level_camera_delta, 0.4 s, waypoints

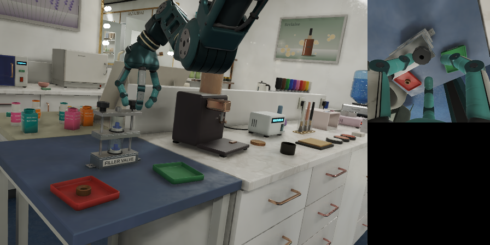R -115 104 805, 0 100 0, 95 0 -30, 53, tips 0 -37 153, 29 17 152, -29 17 152. Camera 1160, 2 18 98, 99 -11 0

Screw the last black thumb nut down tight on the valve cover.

R511500526500498500487t500506500i500500500m500500500
